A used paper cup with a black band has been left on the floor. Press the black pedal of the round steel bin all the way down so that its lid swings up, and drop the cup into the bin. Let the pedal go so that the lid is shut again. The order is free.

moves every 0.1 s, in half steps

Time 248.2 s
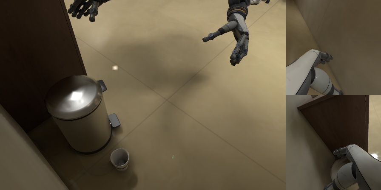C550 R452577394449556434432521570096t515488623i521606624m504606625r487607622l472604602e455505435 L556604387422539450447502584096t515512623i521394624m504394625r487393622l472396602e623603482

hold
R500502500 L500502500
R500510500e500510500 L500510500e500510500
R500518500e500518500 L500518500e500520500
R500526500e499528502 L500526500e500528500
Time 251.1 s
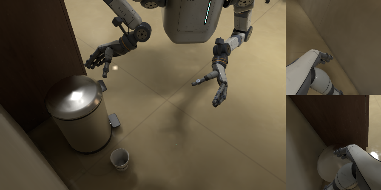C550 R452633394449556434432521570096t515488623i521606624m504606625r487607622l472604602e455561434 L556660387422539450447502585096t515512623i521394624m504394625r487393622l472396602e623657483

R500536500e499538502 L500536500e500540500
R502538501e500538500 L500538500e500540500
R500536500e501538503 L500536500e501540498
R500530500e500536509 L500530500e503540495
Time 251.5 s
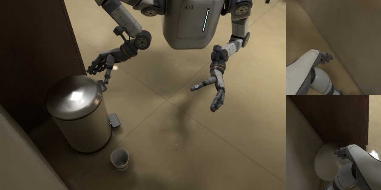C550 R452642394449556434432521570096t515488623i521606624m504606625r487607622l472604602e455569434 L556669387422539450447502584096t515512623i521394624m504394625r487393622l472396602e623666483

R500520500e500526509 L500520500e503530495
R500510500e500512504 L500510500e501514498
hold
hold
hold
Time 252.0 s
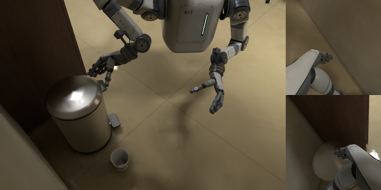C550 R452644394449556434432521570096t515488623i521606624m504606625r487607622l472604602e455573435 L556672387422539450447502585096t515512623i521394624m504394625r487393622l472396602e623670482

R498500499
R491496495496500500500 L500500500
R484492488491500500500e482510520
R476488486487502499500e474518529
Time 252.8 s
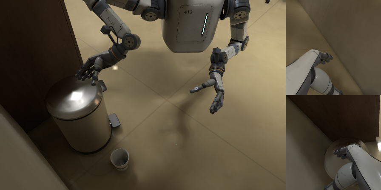C550 R441639387449543425433535565096t515488623i521606624m504606625r487607622l472604602e446580447 L556672387422539450447502585096t515512623i521394624m504394625r487393622l472396602e623670482

R456486477476502502500e462564543
R458490476476500502500e467574538
R464494475476498502500e474580534
R473498471475498504500e478590522
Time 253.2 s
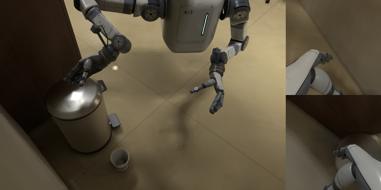C550 R432636382449528418432545558096t515488623i521606624m504606625r487607622l472604602e439596456 L556672387422539450447502584096t515512623i521394624m504394625r487393622l472396602e623670482

R485502466476496505500e486596508
R497502461478496506500
R510500455480494507500e503592483
R520496454482492508500e510582474
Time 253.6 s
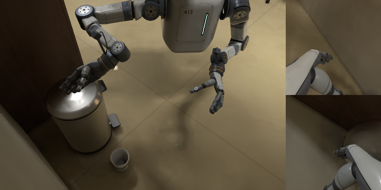C550 R432636373452512413428550547096t515488623i521606624m504606625r487607622l472604602e437616455 L556672387422539450447502584096t515512623i521394624m504394625r487393622l472396602e623670482

R532492452482492508500e515572465
R538486453483492509500e519558458
R541482457485492510500e521548459
R541480461486492508500
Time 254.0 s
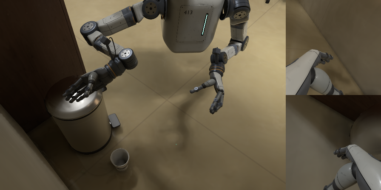C550 R441632362456499410422550537096t515488623i521606624m504606625r487607622l472604602e441630446 L556672387423539450447502584096t515512623i521394624m504394625r487393622l472396602e623670482

R538480466487492506500
R530484476490494506500
R523488483495496504500
R512492491496498502500
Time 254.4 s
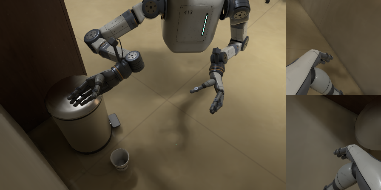C550 R447628357460492409419549531096t515488623i521606624m504606625r487607622l472604602e445635440 L556672387422539450447502584096t515512623i521394624m504394625r487393622l472396602e623670482

R504498498
hold
hold
R500500500
R504508498502498501500
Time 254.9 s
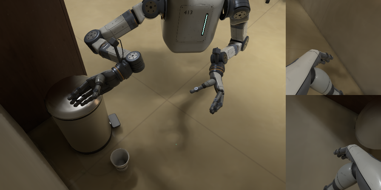C550 R447629357460491409419549531096t515488623i521606624m504606625r487607622l472604602e446636440 L556672387422539450447502584096t515512623i521394624m504394625r487393622l472396602e623670482

R515536495511494501500
R527566493519492504500
R539582492523490504500
R544590495525486505500
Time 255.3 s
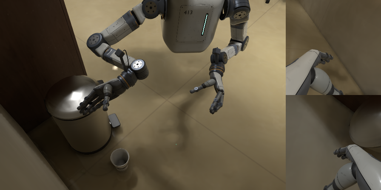C550 R454644355467503406415543531096t515488623i521606624m504606625r487607622l472604602e448640439 L556672387423539450447502584096t515512623i521394624m504394625r487393622l472396602e623670482

R548594500525484505500
R548592504525484505500
R551590508527484506500
R552586514528482504500
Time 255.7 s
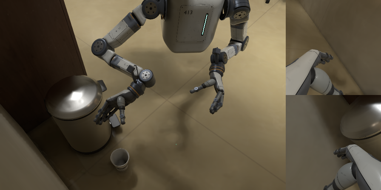C550 R465665356478521405410533528096t515488623i521606624m504606625r487607622l472604602e451646439 L556672387423539450447502584096t515512623i521394624m504394625r487393622l472396602e623670482

R552584518527482501500
R550586522529482502500
R542586524531484502500e508506493
R532586525536488502500e504492481
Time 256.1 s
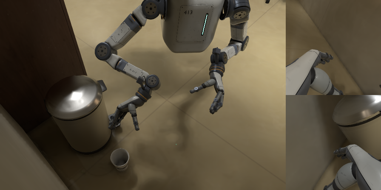C550 R476684361489542410406526523096t515488623i521606624m504606625r487607622l472604602e454650439 L556672387422539450447502585096t515512623i521394624m504394625r487393622l472396602e623670482

R515586527536496502500e506490473
R502590529536502502500e510492471
R495594529535506504500e517500470
R494596531533506507500e524508470
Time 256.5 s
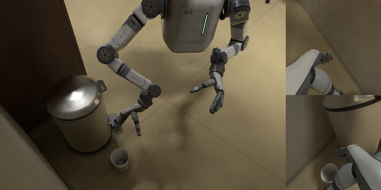C550 R476706368486563424406516530096t515488623i521606624m504606625r487607622l472604602e457649433 L556672387423539450447502584096t515512623i521394624m504394625r487393622l472396602e623670482

R496592532528504511500e531518478
R499588534525502512500e535528488
R502582533521500512500
R502564529515498511500
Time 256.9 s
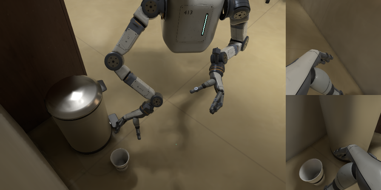C550 R476725375479573435406502533096t515488623i521606624m504606625r487607622l472604602e464654429 L556672387422539450447502584096t515512623i521394624m504394625r487393622l472396602e623670482

R503534518509498505500
R501508505
hold
hold
R491518476
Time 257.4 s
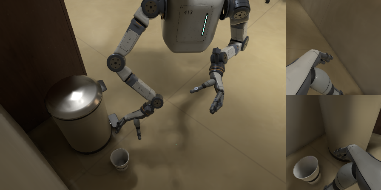C550 R476727377479575437405500532096t515488623i521606624m504606625r487607622l472604602e466656430 L556672387422539450447502584096t515512623i521394624m504394625r487393622l472396602e623670482

R482534451
R479536440499500502500
R477534439
R477532439
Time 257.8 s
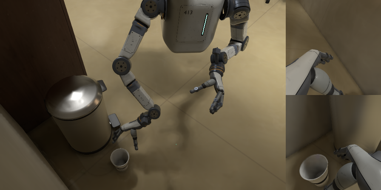C550 R471735365478574437405500533096t515488623i521606624m504606625r487607622l472604602e474659425 L556672387423539450447502584096t515512623i521394624m504394625r487393622l472396602e623670482

R480528438
R482522446
R486514460e547498474
R493506475e530494480
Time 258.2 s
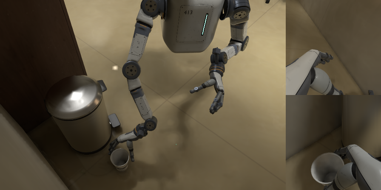C550 R467740354478574437405500533096t515488623i521606624m504606625r487607622l472604602e485660420 L556672387423539450447502584096t515512623i521394624m504394625r487393622l472396602e623670482

hold
R500500500
hold
Rt500505501i500495501m500495500r500495500l500497502
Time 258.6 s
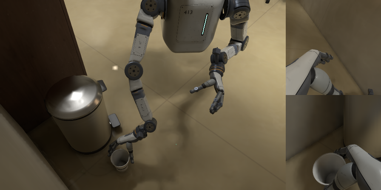C550 R467740352478574437405500533096t515488623i521606624m504606625r487607622l472604602e486659419 L556672387422539450447502584096t515512623i521394624m504394625r487393622l472396602e623670482

R498500499
R498500496t500505501i500493501m500495500r500495500l500497502
Rt500506500i500494500m500495500r500495500l500496502
Rt500506500m500495500r500495500
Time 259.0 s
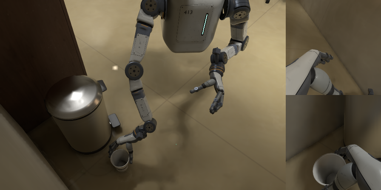C550 R467740352478574437405500533089t515495624i521597626m504600625r488600622l472600605e486659419 L556672387422539450447502584096t515512623i521394624m504394625r487393622l472396602e623670482

Rt500499500i500502500m500495500r500495500l500497501
Rt500498500m500495500r500495500
Rt500498500m500495500r500495500
Rm500495500r500495500l501490503
